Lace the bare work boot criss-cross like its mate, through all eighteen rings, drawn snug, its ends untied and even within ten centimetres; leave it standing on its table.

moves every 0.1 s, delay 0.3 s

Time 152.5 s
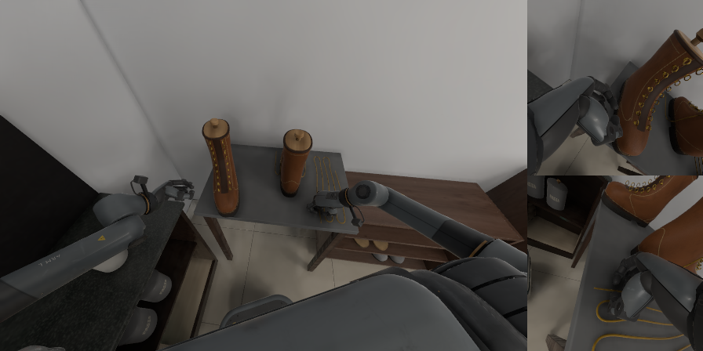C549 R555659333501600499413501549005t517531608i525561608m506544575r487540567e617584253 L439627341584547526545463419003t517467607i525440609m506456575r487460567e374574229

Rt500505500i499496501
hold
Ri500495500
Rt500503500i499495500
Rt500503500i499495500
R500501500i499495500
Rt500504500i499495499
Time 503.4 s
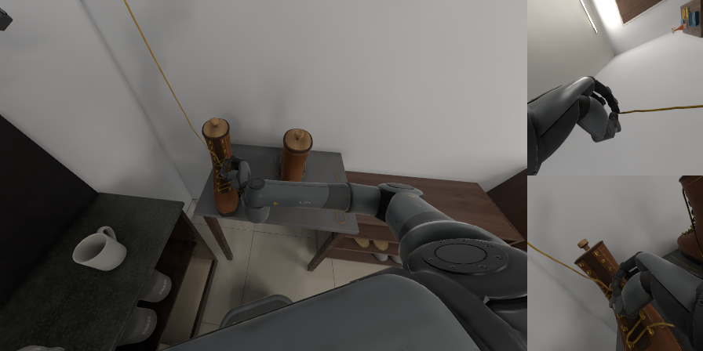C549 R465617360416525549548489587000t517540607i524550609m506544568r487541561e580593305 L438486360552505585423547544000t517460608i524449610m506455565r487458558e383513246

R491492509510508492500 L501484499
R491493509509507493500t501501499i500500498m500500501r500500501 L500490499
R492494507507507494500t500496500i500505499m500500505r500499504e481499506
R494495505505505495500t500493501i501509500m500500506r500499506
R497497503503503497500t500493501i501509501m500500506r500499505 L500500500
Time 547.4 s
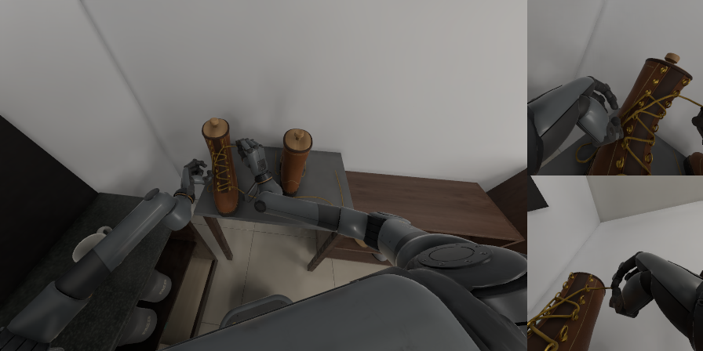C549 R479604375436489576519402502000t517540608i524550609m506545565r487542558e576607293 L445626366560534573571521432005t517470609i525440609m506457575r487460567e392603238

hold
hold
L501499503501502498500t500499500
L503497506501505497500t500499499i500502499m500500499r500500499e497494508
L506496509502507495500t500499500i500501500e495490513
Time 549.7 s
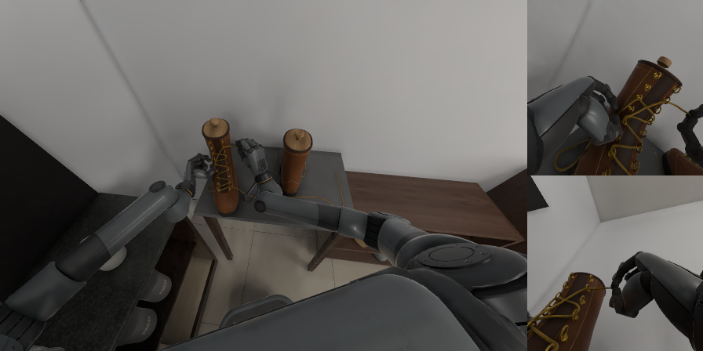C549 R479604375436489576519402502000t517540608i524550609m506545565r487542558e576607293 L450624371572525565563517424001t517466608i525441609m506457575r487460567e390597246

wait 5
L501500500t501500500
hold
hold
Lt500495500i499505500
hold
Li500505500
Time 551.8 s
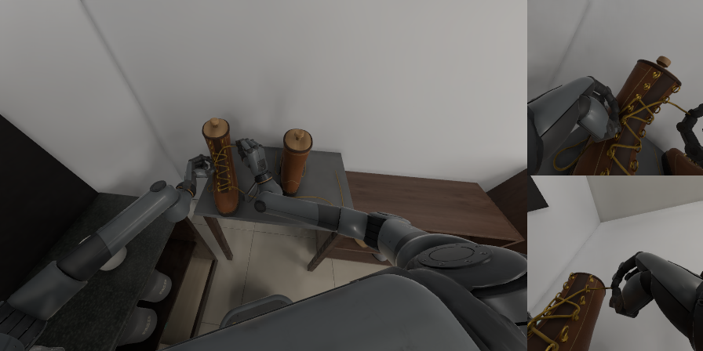C549 R479604375436489576519402502000t517540608i524550609m506545565r487542558e576608293 L450624372572525565563517424000t517460608i524449610m506457575r487460567e390597246

L497499496m500500497r500500497
R500499499 L496497493m500500497r500500497
R501497496501500499500 L498494489m500500497r500500497e491491495
R503495493 L501492486m500500497e489488495
R506491489503499497500 L505491485m500500497r500499498e491491493
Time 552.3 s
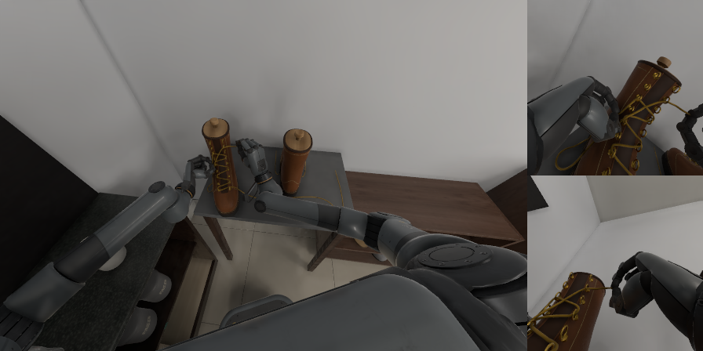C549 R479604375436489576519402502000t517540608i524550609m506545565r487542558e576607293 L449624370572525565563517424000t517460608i524449610m506456570r487460562e390597245

R508486484505499495500 L508490485m500499498
R510480480507499494500 L509491487r500499499
R511474476509498492500 L509492491500501500500m500499499r500499499
R511469476510497491500 L506495495
R511465477511497490500e531475498 L503498498
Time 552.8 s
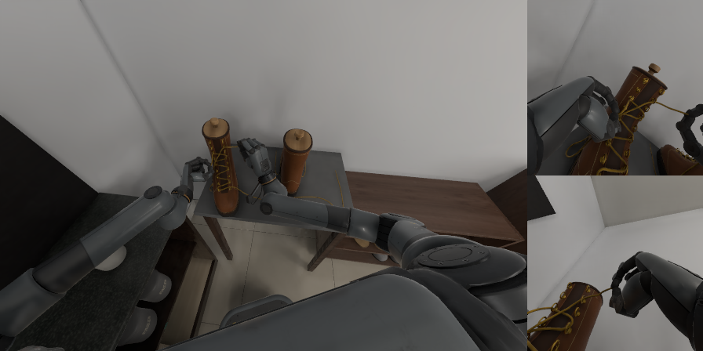C549 R481599369435489575514401497000t517540608i524550609m506545565r487542558e581606291 L451619363572525565563517424000t517460608i524449610m506456566r487459559e385593242

R511462479512497489500e531470500
R510460481512497489500e528468500
R508459484512497489500e525467500
R507457487512497489500e522465501
R506456490511497489500e519464501
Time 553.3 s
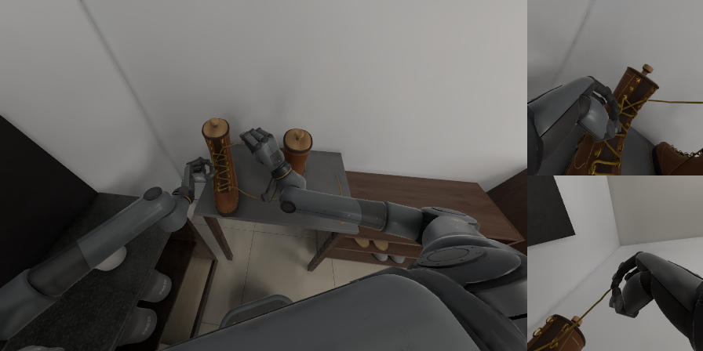C549 R487580357429488569495403478000t517540608i524550609m506545565r487542558e598594288 L453617361572525565562517424000t517460608i524449610m506455565r487458558e384592241

R505455492511497489500e516461502
R504455495512497489500e513460503
R503455499512497489500e509460504
R501455503511498490500e505463505
R500455505511498490500
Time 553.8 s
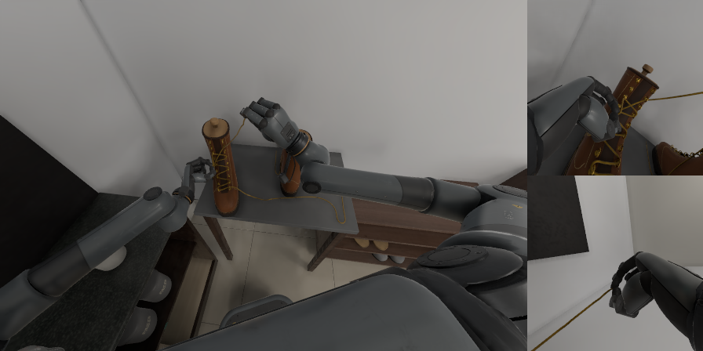C549 R490556350423490563476413457000t517541608i524550609m506545565r487542558e610575288 L453617361572525565562517424000t517460608i524449610m506455565r487458558e384592241

R499455508510498490500
R498456512510498490500
R496457516510498491500
R495459519509498491500
R493461521509498491500
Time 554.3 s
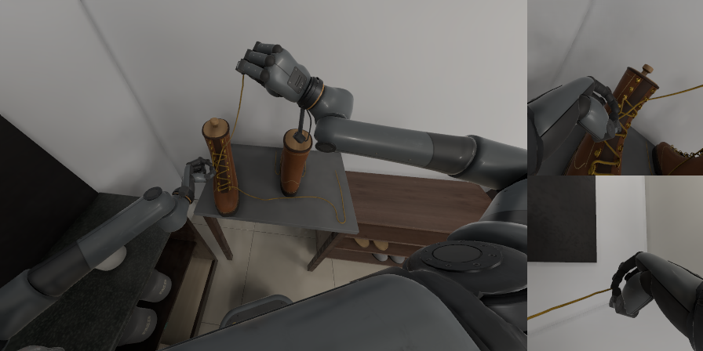C549 R490532353418494557463430439000t517541608i524550609m506545565r487542558e612555291 L453617361572525565563517424000t517460608i524449610m506455565r487458558e384592241

R492462522508498492500
R493467521507498493500
R494475517506498495500
R496483512504499497500
R499492506501500498500
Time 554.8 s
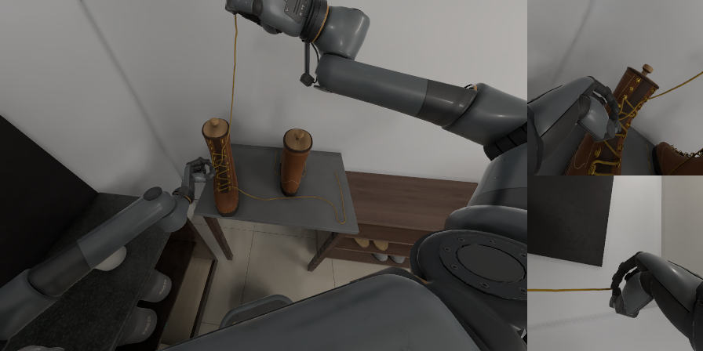C549 R486510364415499553455448427000t517541608i524550609m506545565r487542558e604543301 L454617361572525565563517424000t517460608i524449610m506455565r487458558e384592241

R500497501
hold
hold
R500500500
hold
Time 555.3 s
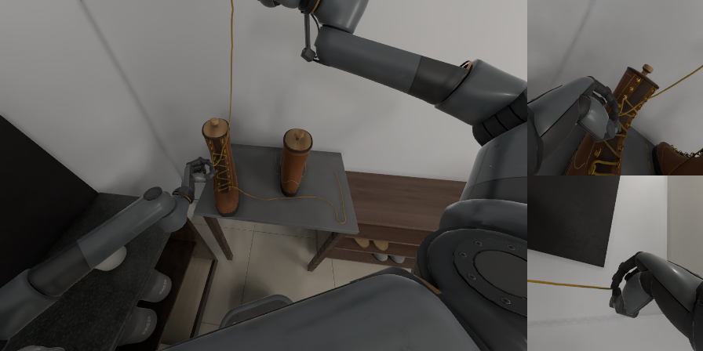C549 R485504368415501552454454425000t517541608i524550609m506545565r487542558e599538306 L453617361572525565562517424000t517460608i524449610m506455565r487458558e384592241

hold
hold
R500498500
R500497500
R500496499
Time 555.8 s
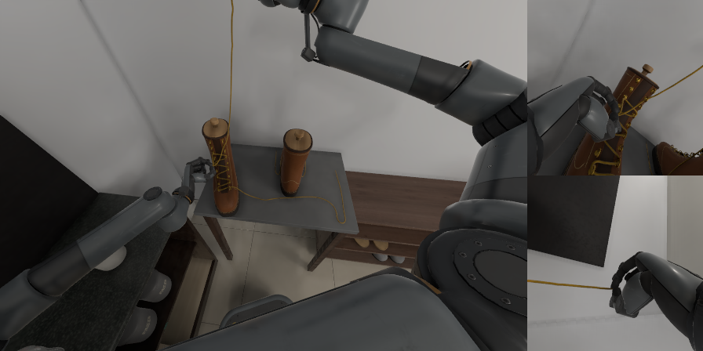C549 R485504368415500552454454425000t517541608i524550609m506545565r487542558e599538306 L453617361572525565562517424000t517460608i524449610m506455565r487458558e384592241

R500496499
R500496499
R499496500
R499496500
R500497500
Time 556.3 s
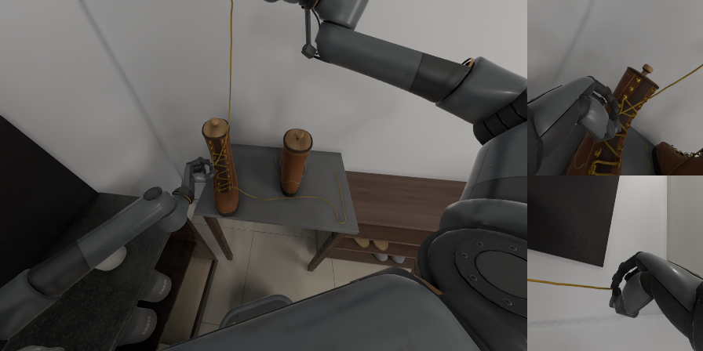C549 R485503368415500552454454425000t517541608i524550609m506545565r487542558e599537306 L453617361572525565562517424000t517460608i524449610m506455565r487458558e384592241

R500496500
R500496499500500499500
R500496499
R500496500
R500497500
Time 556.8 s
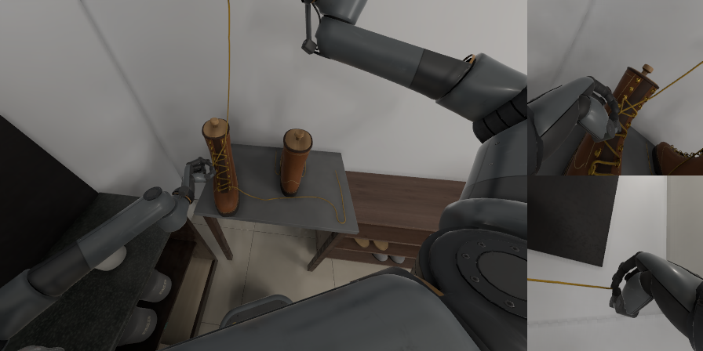C549 R485500368415501552454454425000t517541608i524550609m506545565r487542558e598537306 L453617361572525565562517424000t517460608i524449610m506455565r487458558e384592241

R499497499
R500496499
R500500500
R500502500
hold
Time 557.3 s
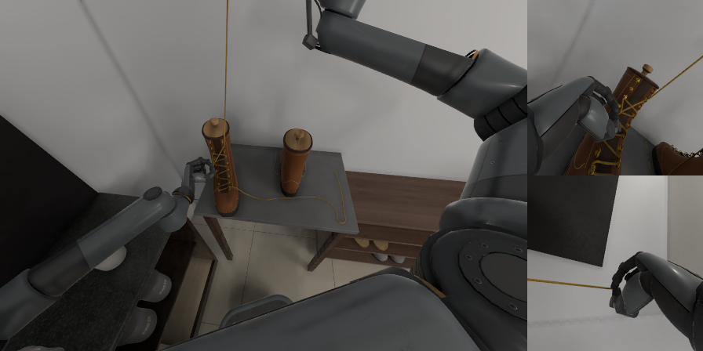C549 R485499368415501552453454425000t517541608i524550609m506545565r487542558e598536306 L454617361572525565562517424000t517460608i524449610m506455565r487458558e384592241

hold
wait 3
R500496498500499500500 L502498500501497500500
R499492497 L504496499502494500500
R498490497500499499500 L506494498503490500500
R499490497 L508493498504486501500
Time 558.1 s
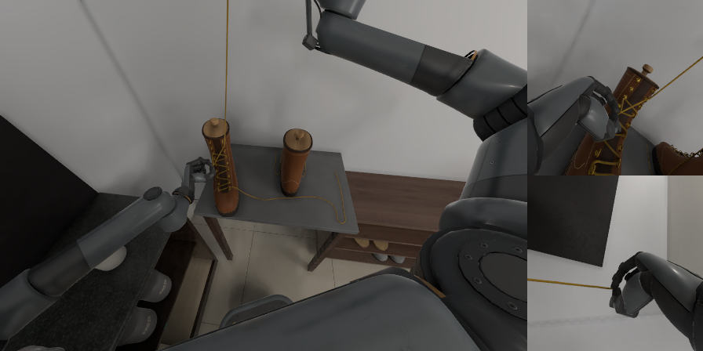C549 R485499368415501552453454425000t517541608i524550609m506545565r487542558e598536307 L453617361572525565563517424000t517460608i524449610m506455565r487458558e384592241

R500493498 L509491499505483501500
R500496499 L509490499506482501500
R500494499 L510490500506482501500
R500489500 L510491503506483500500
R500484500500500499500 L509490506505485500500
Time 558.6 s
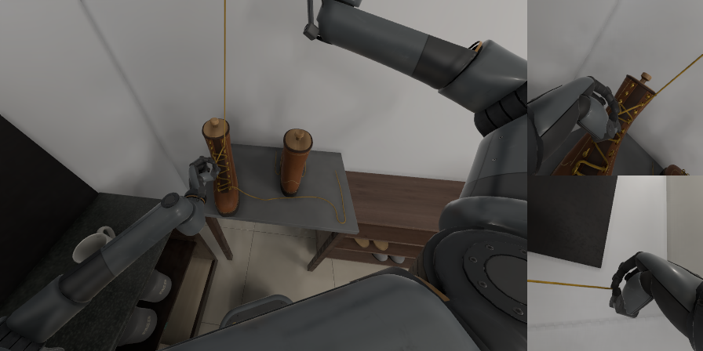C549 R484495367414502551454454424000t517541608i524550609m506545565r487542558e597534307 L457613361554520582579522443000t517460608i524449610m506455565r487458558e391601241

R500482500 L509490508504486500500
R500485500 L508490509504487501500t501498498i500502498m500501502r500500502
R500490500 L508490510504488501500t501504499i501496499m500501506r500501505
L507492508504490500500t501507499i501491499m500501509r500502508
L505494506503492500500t501508500i501491500
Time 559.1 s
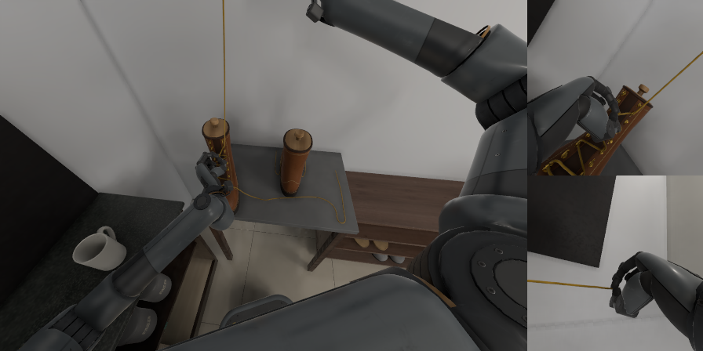C549 R484488367414503551454455424000t517541608i524550609m506545565r487542558e595531308 L461608364528512595591527470000t517460608i524449610m506455565r487458558e408612246

Lt500505500m500500505r500500504
L501499498500498500500
R499496499500500499500 L500499491
R500492499 L498499486
R500486499 L494499480
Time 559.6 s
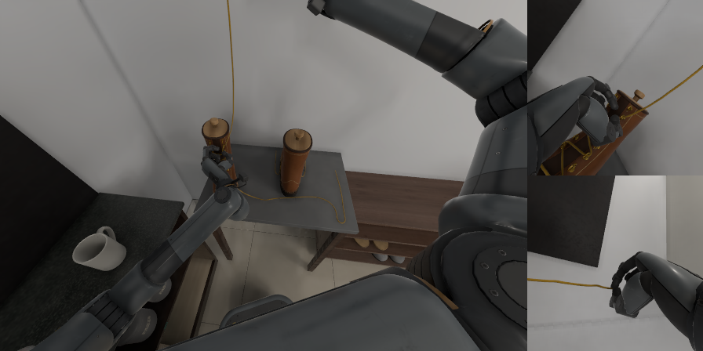C549 R484486367414503551454455424000t517541608i524550609m506545565r487542558e594530308 L462605367514508599594529484003t517467607i525440609m506457575r487460566e418615252

R500482500 L490500477
R500484500499500499500 L486500477
R500489500 L485500480e482497482
R500493499500500500500 L488500486
R500497500 L493500492
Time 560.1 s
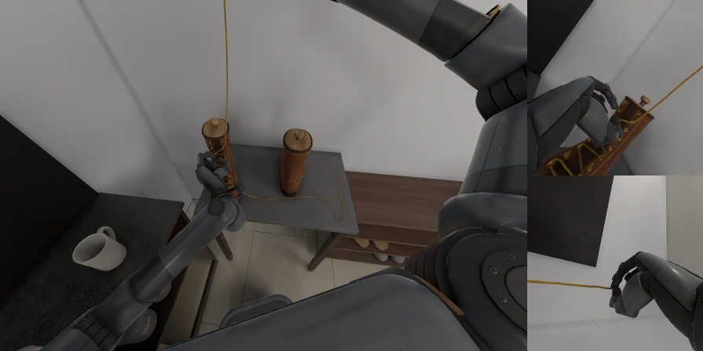C549 R484480367414504551453455424000t517541608i524550609m506545565r487542558e592527309 L459604358513508599595529485003t517468607i525439609m506457575r487459566e415616245

hold
hold
hold
hold
hold
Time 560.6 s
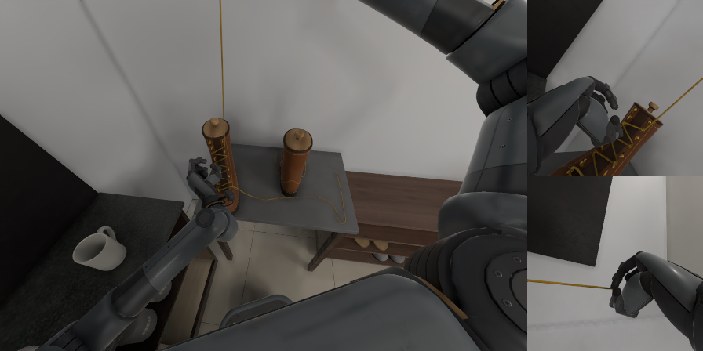C549 R484478367414504551453455424000t517541608i524550609m506545565r487542558e591526309 L455604352514508599595529485003t517468607i525439609m506457575r487459566e409615239

hold
R501501500
R504507501500500499500 L501497501501502500500
R508515503 L503494502502504499500
R515527506499500498500 L506490504504506498500
R520538509499500497500 L508486505505508498500
R521544509499499496500e516509489 L509484506505510498500
R518546508499499496500 L509483507505511497500
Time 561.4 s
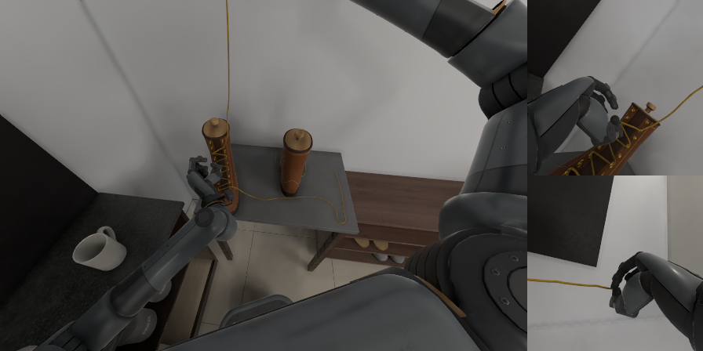C549 R486481367414505551453455424000t517541608i524550609m506545565r487542558e593527308 L456603353516506598594529482003t517468607i525439609m506457575r487459566e409615239

R508549506499500496500 L508482507505511497500
R498550503499500496500 L508483507505511497500
R490550501499500496500 L509483507505511497500
R485551500499500496500 L509483507504511497500
R483550499499499496500e498512505 L509483507504511498500
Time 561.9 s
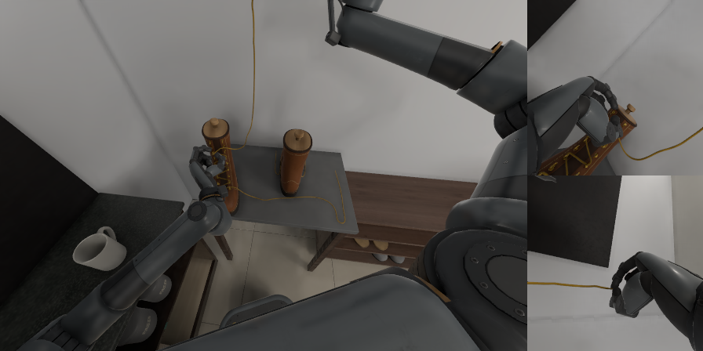C549 R495505371414511550450457425000t517541608i524550609m506545565r487542558e600533303 L461594356534496594591526468003t517468607i525439609m506457575r487459566e404612242

R483548499499499496500e496510506 L509482507504511498500
R485542498499500497500 L509483507503511497500
R486535498499500498500 L509483507502511497500
R488526498 L509483507503511498500
R490522498 L509483507503511498500
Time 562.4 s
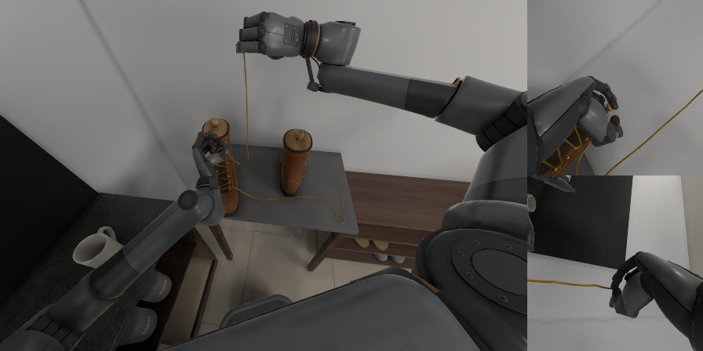C549 R487532372415518550448459425000t517541608i524550609m506545565r487542558e600540305 L467584360552487584584525452003t517468607i525439609m506457575r487459566e401608246

R492516499 L507487505501508498500
R494511499 L504491504501506499500
R497506499 L502495502
hold
hold
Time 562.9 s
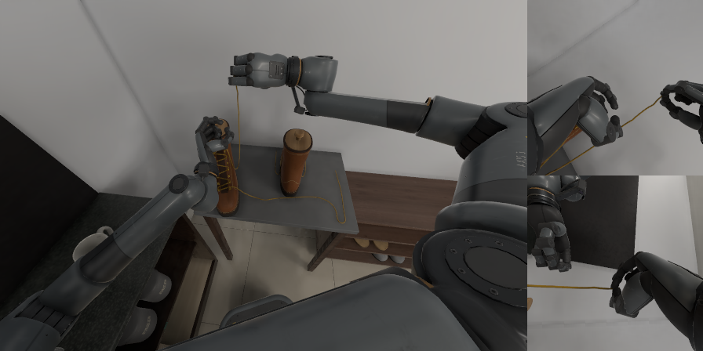C549 R481547371415520549447459426000t517541608i524550609m506545565r487542558e598546308 L472575363566480572575523438003t517468607i525439609m506457575r487459566e398603251

hold
hold
hold
hold
hold
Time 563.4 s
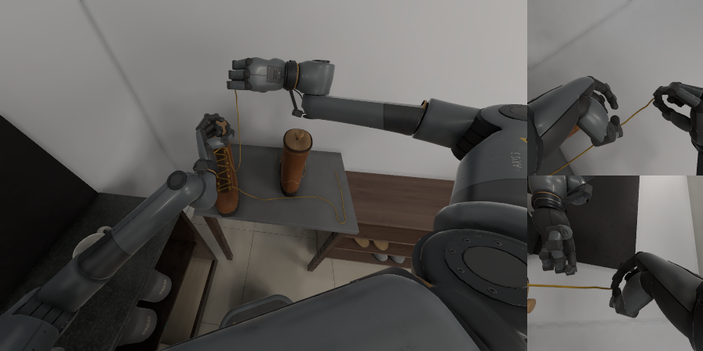C549 R480549371415520549447459426000t517541608i524550609m506545565r487542558e598547308 L473574364568480570573524436003t517468607i525439609m506457575r487459566e398602252

hold
hold
hold
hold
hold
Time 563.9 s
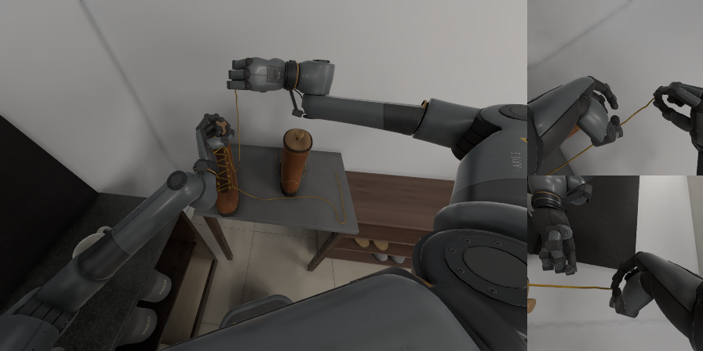C549 R480549371415520549447459426000t517541608i524550609m506545565r487542558e598547308 L473574364568480570573524436003t517468607i525439609m506457575r487459566e398602252

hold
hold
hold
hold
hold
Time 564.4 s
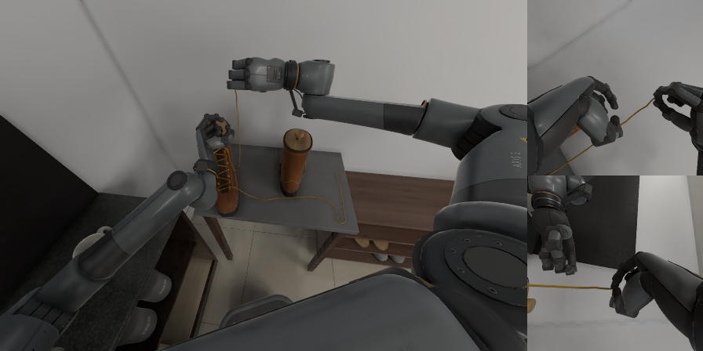C549 R480549371415520549447459426000t517541608i524550609m506545565r487542558e598547308 L473574364568480570573524436003t517468607i525439609m506457575r487459566e398602252

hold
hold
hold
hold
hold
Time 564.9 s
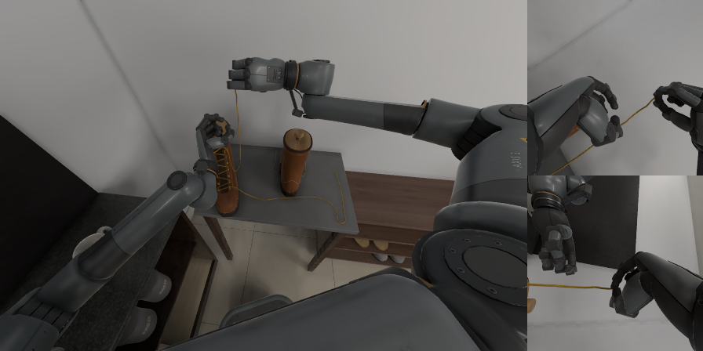C549 R480549371415520549447459426000t517541608i524550609m506545565r487542558e598547308 L473574364568480570573524436003t517468607i525439609m506457575r487459566e398602252

L501499501
L504498504
L507498508500500499500
L511497512
L514495515
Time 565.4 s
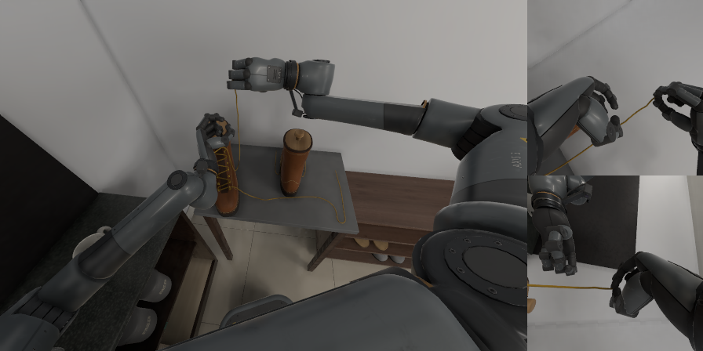C549 R480549371415520549447459426000t517541608i524550609m506545565r487542558e598547308 L473574364568480570573524436003t517468607i525439609m506457575r487459566e398602252

L513496515
L511496512
L508497508
L504498504
hold
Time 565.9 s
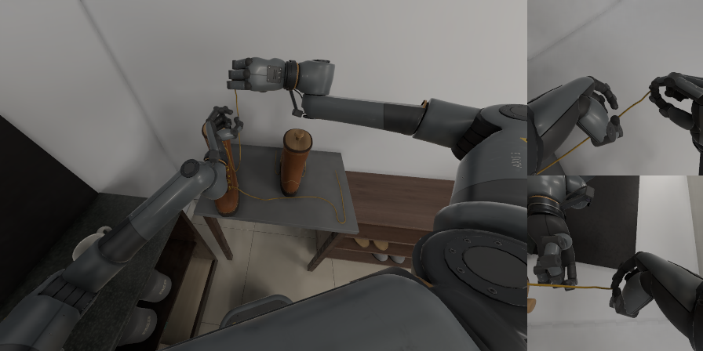C549 R480549371415520549447459426000t517541608i524550609m506545565r487542558e598547308 L479572371568479570573523436003t517468607i525439609m506457575r487459566e403602260

L500500501
hold
hold
hold
Lt500496500i500503500
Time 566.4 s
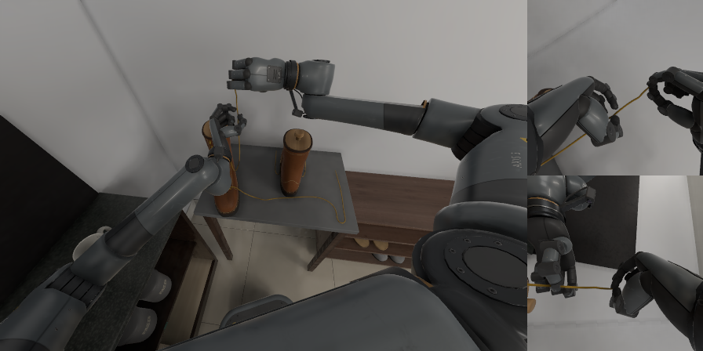C549 R480549371415520549447459426000t517541608i524550609m506545565r487542558e598547308 L481571373568479570573523436003t517468607i525439609m506457575r487459566e406602262

Lt500494500i500505500
hold
Li500505500
Lt500498501i500505500
Lt500498500i500505500
Lt500497500i500505499
Lt500495499i500506498
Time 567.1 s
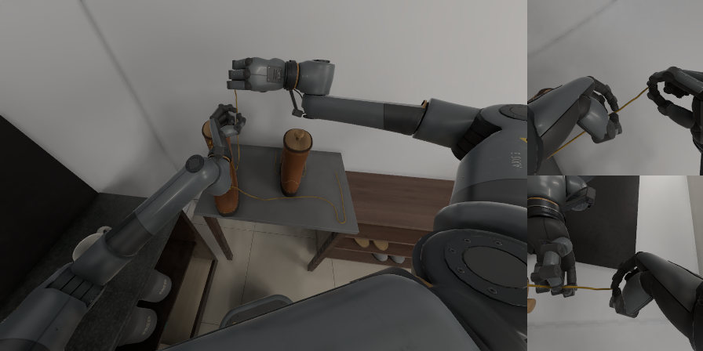C549 R480549371415520549447459426000t517541608i524550609m506545565r487542558e598547308 L481571373568479570573523436000t517462607i525444609m506457575r487459566e406602262

hold
Lt500499499i500502499
Lt501497498i500504497m500500498r500500499
Lt501496497i500505496m500500497r500500497
hold
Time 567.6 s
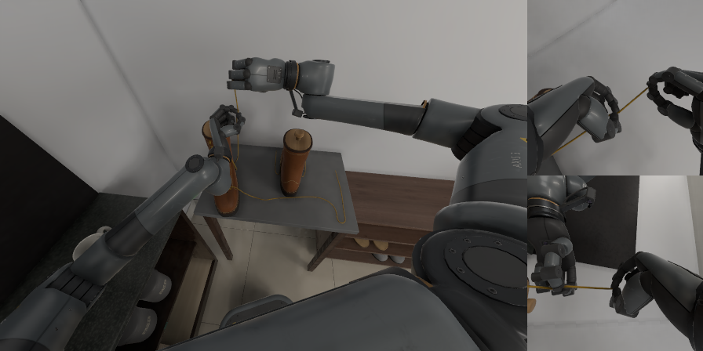C549 R480549371415520549447459426000t517541608i524550609m506545565r487542558e598547308 L481571373568479570573523436000t517461608i524449610m506457575r487459566e406602263

Li500505497m500500497r500500497
Lm500500497r500500497
L500499499m500500497
L500498499m500500497r500500497
L500497500m500500497r500500497
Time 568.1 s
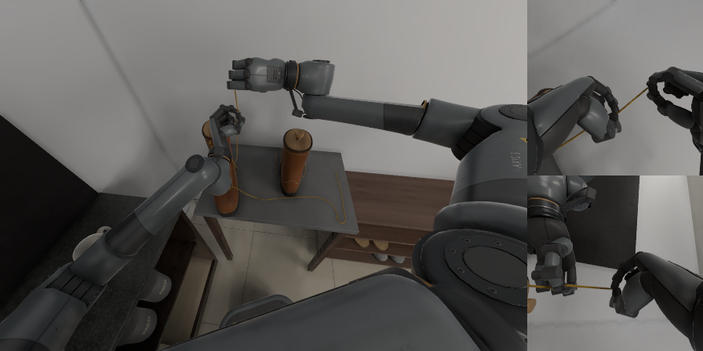C549 R480549371415520549447459426000t517541608i524550609m506545565r487542558e598547308 L481571373568479570573523436000t518460607i524449609m506456572r487459563e406602263

Lm500500497r500499498
Lm500500497r500499498
Lm500499498
Lr500499499
hold
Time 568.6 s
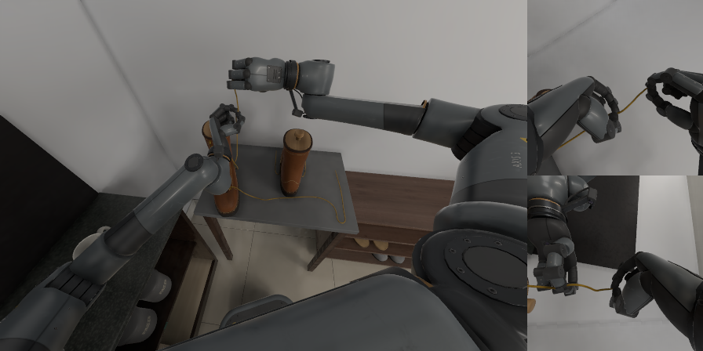C549 R480549371415520549447459426000t517541608i524550609m506545565r487542558e598547308 L481570373568479570573523436000t517460607i524450609m506456567r487459559e405601263

hold
hold
hold
R503501498502500502500 L500499500
R508502495503500505500 L500498500
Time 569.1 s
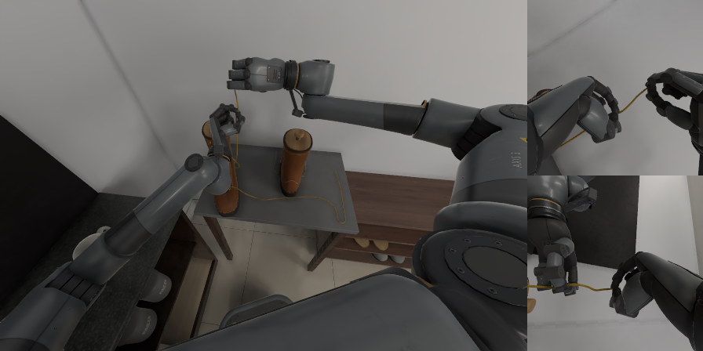C549 R480549371415520549447459426000t517541608i524550609m506545565r487542558e598547308 L481570373568479570573523436000t517460607i524450609m506455565r487458558e405601263

R514504492505500509500t501501499i500499499m500499502r500499502 L500496499
R516504490506500511500t501495500i501506500m500500506r500499505 L500496499
R514504492505500509500t501492500i501510500m500501507r500498507 L500496500
R510503494504500507500t501492500i501510500m500500506r500499507 L500496500
R505501497t500494500m500499505 L500497500
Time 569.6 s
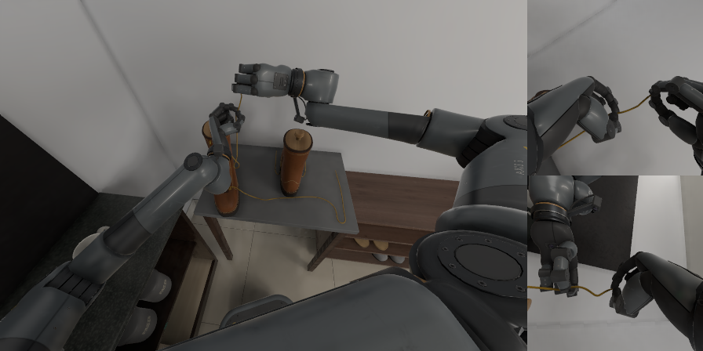C549 R484549368414509550451459423000t517540608i524550609m506544566r487542559e601550305 L481569373568479570573523436000t517460607i524450609m506455565r487458558e405601263

R504500498t499498500m500499503 L500498500
R508499495i500501500 L500498500501502502500
R512500493498500499500i500499500 L499497501503504504500
R511506494494500496500i500499500 L499496501506506507500
R506512497491500494500 L498496502508508511500
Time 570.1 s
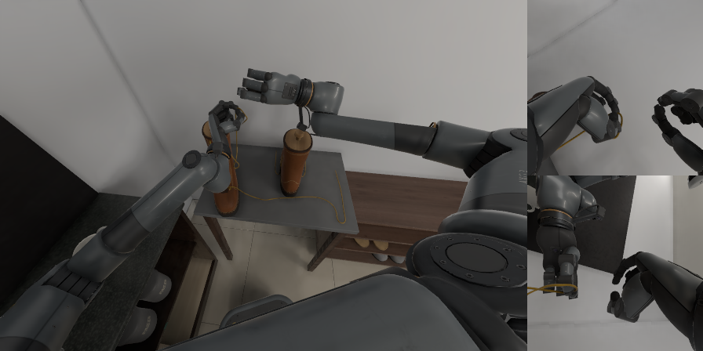C549 R489550366414499551454459422004t517532608i525561609m506544575r487540567e605553301 L481568373568479570573523436000t517460607i524450609m506455565r487458558e405600264

R499519502488500492500t501500500 L497496503508509512500
R493524506486501490500e495494506 L496495504509510512500
R491525507485502490500 L497494504509510513500e496496500
R491522506486502491500 L498494503509510513500e501503500
R494516504490502493500 L499494502508509511500e512514498
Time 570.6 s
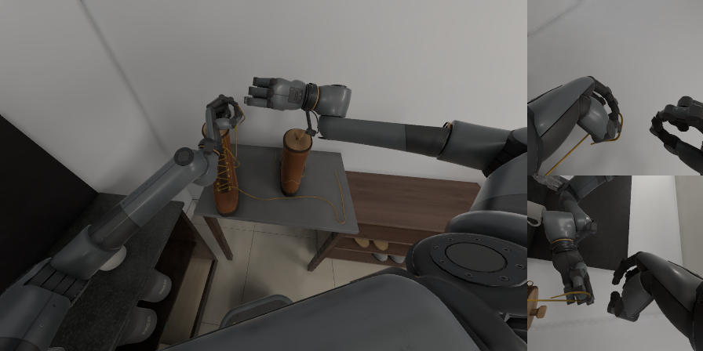C549 R492557364415516550449452429004t517532608i525561609m506544575r487540567e607550298 L481566374580484557558543431000t517460607i524450609m506455565r487458558e400597264

R496508502495502496500 L502493501506507508500e541539493
R497505500497501497500 L500496502505505507500e561547490
R499503500498501498500 L496499503505505509500e552530497
R499502501 L496497503508508511500
L497495503509510512500
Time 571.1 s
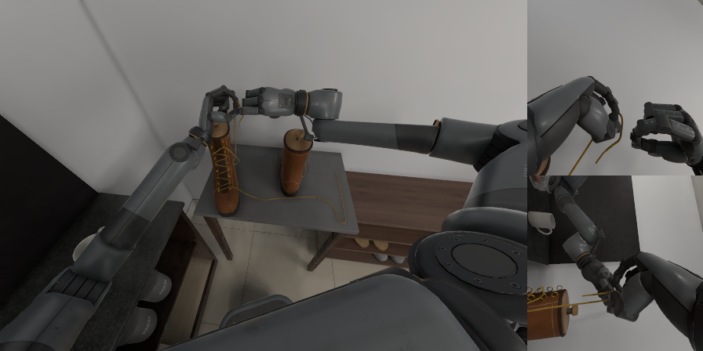C549 R489567367420536548441446440004t518532608i525560609m506544575r487540567e605549301 L481563375591494541535563431000t517461607i524450609m506455565r487458558e408604262

L498493502509511512500
L499493502509510512500
L500494502508509512500
L500495502506507509500
L499496501504504505500
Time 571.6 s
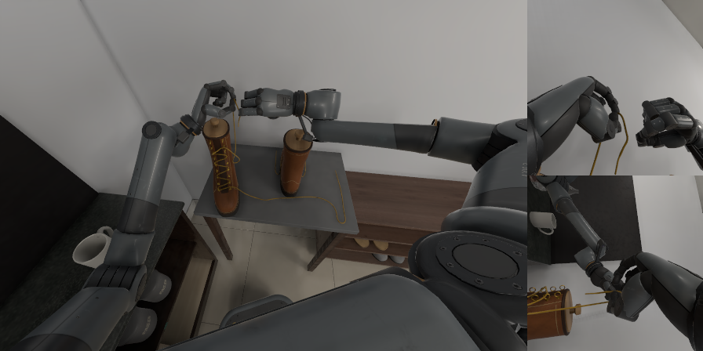C549 R488568367421537548439446442004t518532608i525560609m506544575r487540567e605549302 L480561376596509526510578438000t517461607i524450609m506455565r487458558e423608266

L499498501502502503500
hold
hold
hold
hold
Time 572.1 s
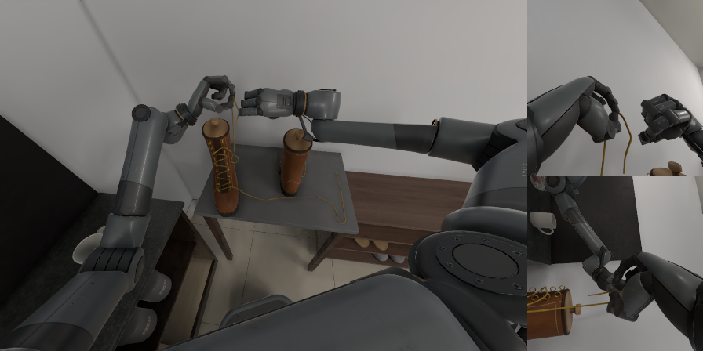C549 R488567367421537548439446441004t518532608i525560609m506544575r487540567e604549302 L480560377596519519495583445000t517461607i524450609m506455565r487458558e422602273

hold
hold
hold
hold
hold
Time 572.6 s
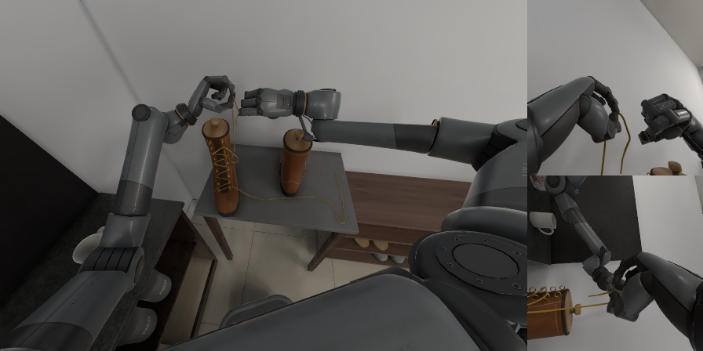C549 R488567367421537548439446441004t518532608i525560609m506544575r487540567e604549302 L480560377596519519495583445000t517461607i524450609m506455565r487458558e422602273

hold
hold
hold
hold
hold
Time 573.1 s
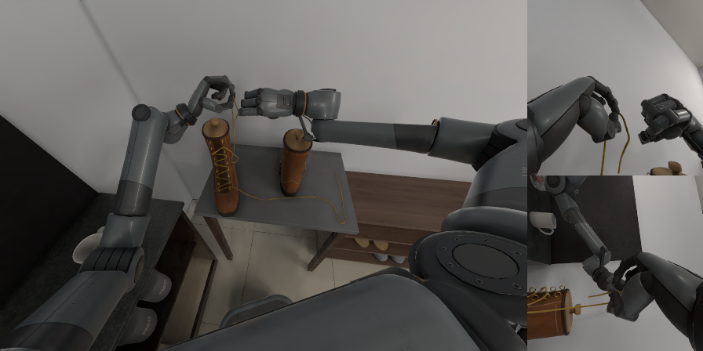C549 R488567367421537548439446441004t518532608i525560609m506544575r487540567e604549302 L480560377596519519495583445000t517461607i524450609m506455565r487458558e422602273

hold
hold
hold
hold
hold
